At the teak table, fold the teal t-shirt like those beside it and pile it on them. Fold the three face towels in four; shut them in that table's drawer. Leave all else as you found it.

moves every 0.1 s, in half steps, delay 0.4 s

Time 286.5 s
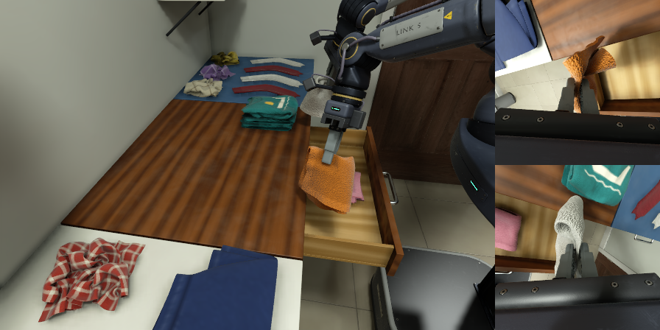C538 R560592474490594534481465592009e632519492 L542601381477590463549544576008e601512350

R535520516501522498500 L529532488499480502500
R534526514501522498500 L527540491496482502500
R530532512503520499500 L523546491496482502500
R525532509502516501500 L519544493498484503500
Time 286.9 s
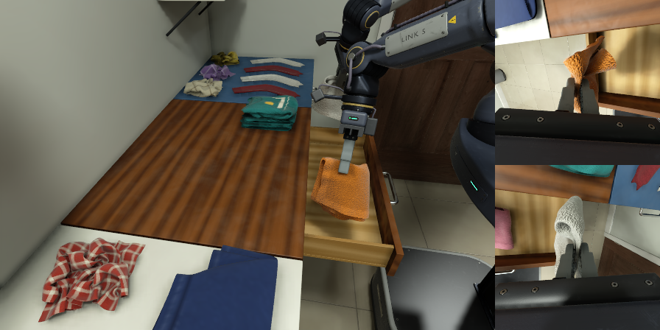C538 R569595480498593536499464593009e636518494 L550605377485589457533546583008e602512351

R516518505502510501500 L513526494
R506504502 L507508497
hold
hold
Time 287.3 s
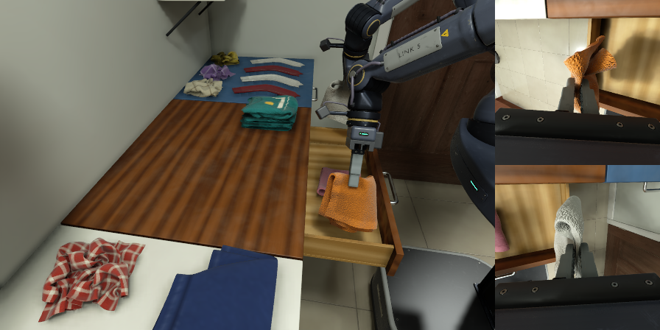C538 R576601484506593537513463592009e637518495 L556614375490588453520548586008e600514354

hold
hold
hold
hold
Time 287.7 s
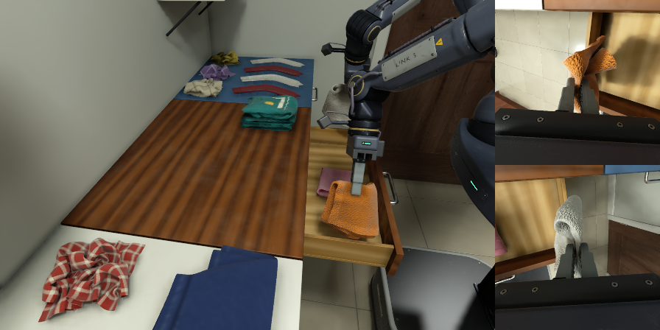C538 R578604484507593537517462591009e637518496 L557618374491588452517548586008e599515355

hold
hold
hold
hold
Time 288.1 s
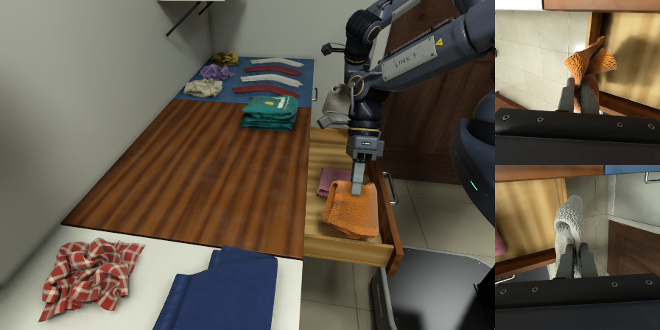C538 R578604484507593537517462591009e637518496 L557618374491588453517548586008e599515355

hold
hold
hold
hold
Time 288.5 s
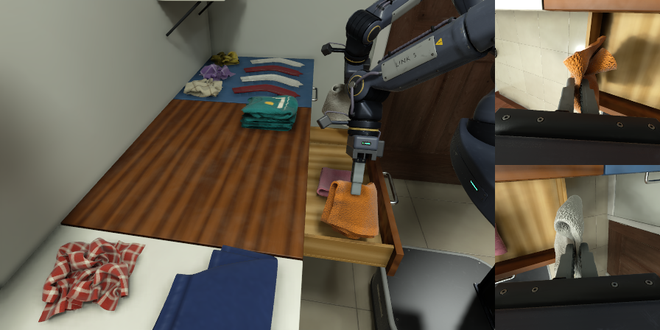C538 R578604484507593537517462591009e637518496 L557618374491588453517548586008e599515355

hold
L502520504497498501500
L503542509
L503556514496500502500
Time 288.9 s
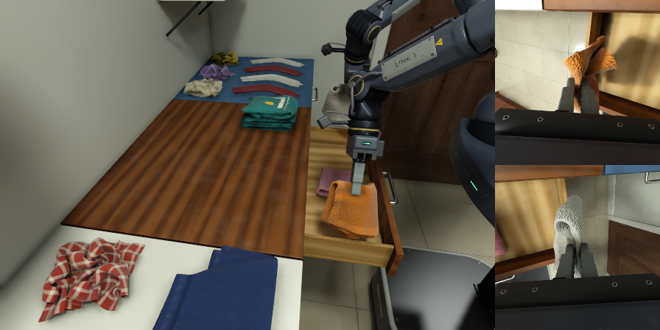C538 R578604484507593537517462591009e637518496 L557618374491588453517548586008e599515355

L505560515493500503500e471544538
L507560526489498502500e469552552
L509558537486498503500
L510552547486500503500
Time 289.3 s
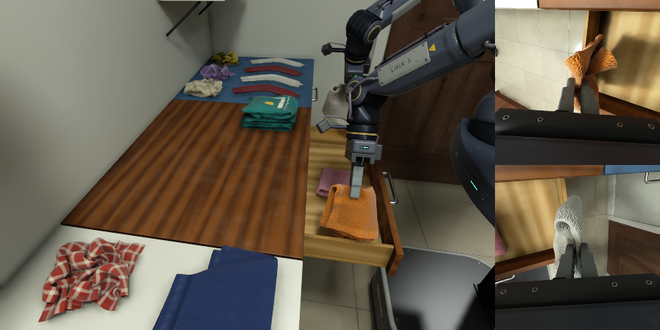C538 R578604484507593537517462591009e637518496 L557622375491587451516549585008e597518358

L512550551488500504500
L512552551488500504500
L512554548489500502500
L511554543493500503500
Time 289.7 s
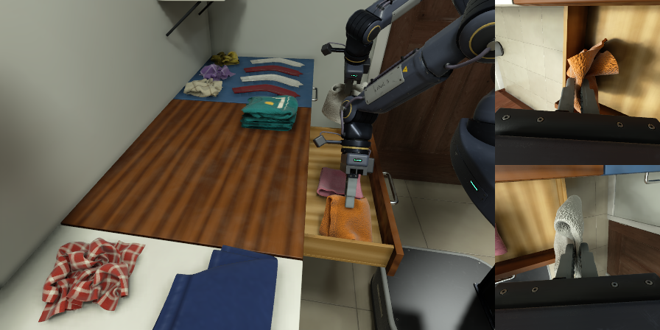C538 R578604484507593537517462591009e637518496 L558636381490583445515556581008e591528369

L509552537494500501500
L507546533494500501500
L506538528
L503520514499502502500
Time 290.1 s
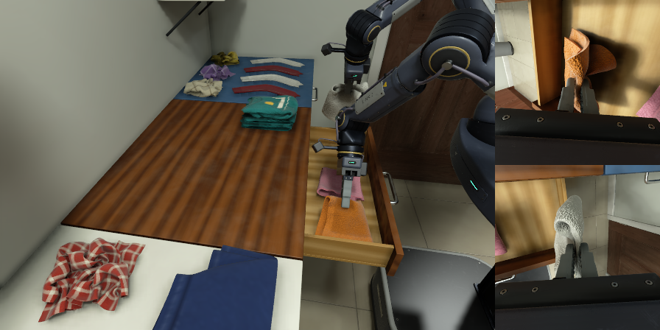C538 R578604484507593537517462591009e637518496 L561647392489577437514564576008e589541385

hold
hold
L501500498500500500500
hold
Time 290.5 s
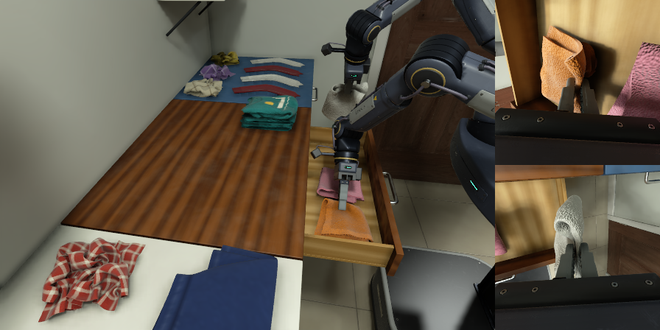C538 R578604484507593537517462591009e637518496 L562658400488575434514567573008e590553394

L501500498500500500512
L500500496
L502498494500500500524
L501496491
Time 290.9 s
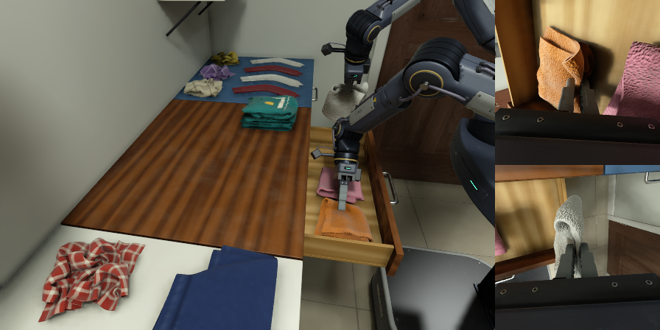C538 R578604484507593537517462591009e637518496 L562659401488574434514567573008e590554395

L499494490
L500492496
L502490504
L505490515e500502500
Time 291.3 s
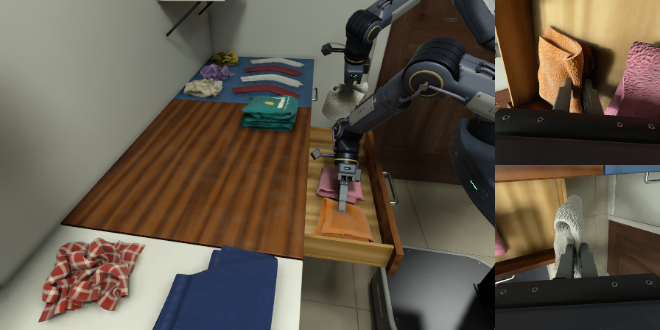C538 R578604484507593537517462591009e637518496 L562659400488574434514567573023e590554394

L505486522
L505480525
L506472523
L506456523
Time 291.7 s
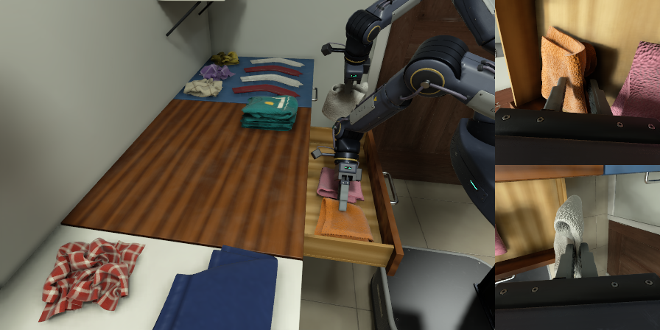C538 R578604484507593537517462591009e637518496 L562657400488574434514567573032e590553394

L506450520
L504464512
hold
hold
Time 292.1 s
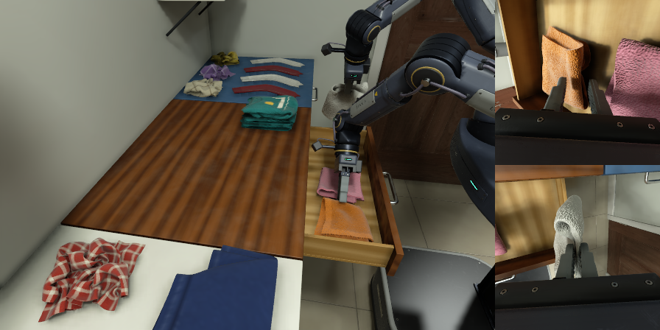C538 R578604484507593537517462591009e637518496 L563653405488574434514567573032e592552395

hold
hold
hold
L500500496
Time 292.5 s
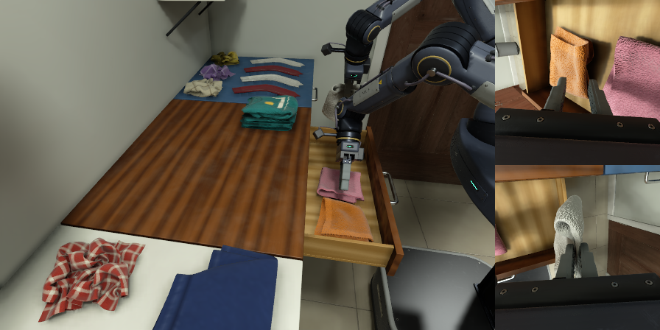C538 R578604484507593537517462591009e637518496 L564646408488574434514567573032e593548396

hold
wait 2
L503484495504506498500
L507468493507512493500
L509460489508516491500
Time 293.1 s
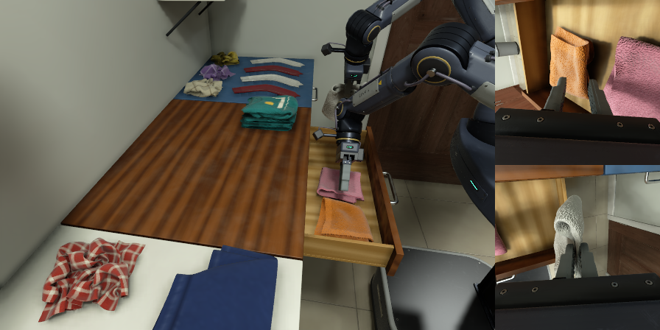C538 R578604484507593537517462591009e637518496 L564646408488574434514567573032e593548396

L510462488510518492500
L510462488510518492500
L512466489508518491500
L513470487508522491500
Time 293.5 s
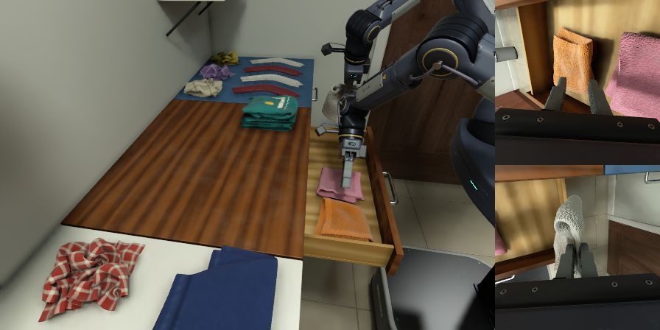C538 R578604484507593537517462591009e637518496 L564642407487577437521564574032e593543393

L515476484510524492497e502466456
L516478482510524492500
L519478481507526493500
L520480480507528493500
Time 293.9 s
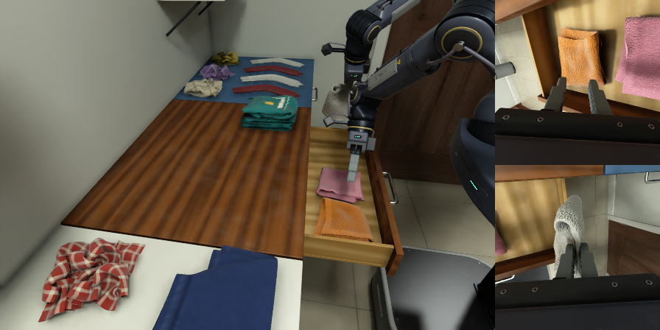C538 R578604484507593537517462591009e637518496 L567634405483582445535557574032e595532385

L523482479509528494500
L523484479510528492500
L524484477508528491500
L524486477508528491500
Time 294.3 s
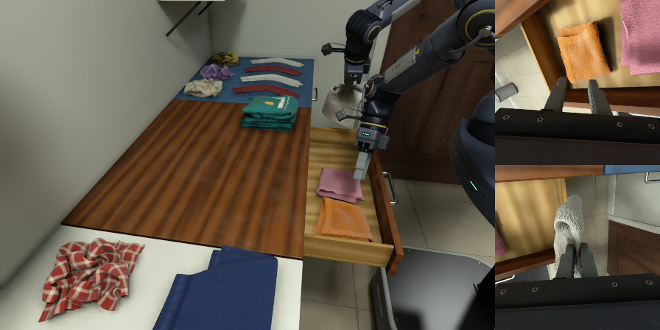C538 R578604484507593537517462591009e637518496 L570630401478586455553550569029e596524375

L524490477509530494500
L523494479509528494500
L525494480507530493500
L526498479506530494500
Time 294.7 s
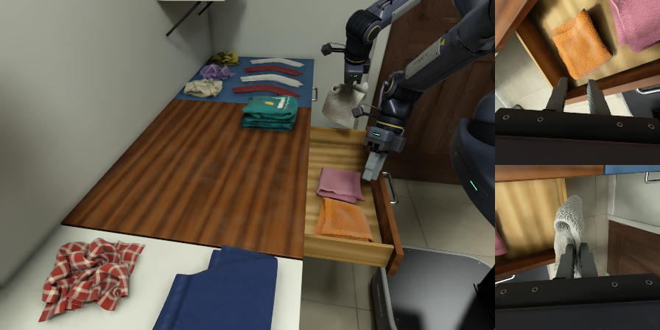C538 R578604484507593537517462591009e637518496 L575626397474591466570542558029e599517366

L523500479504530498500
L522500481503530499500
L524498482504530498500
L524500482504530498500
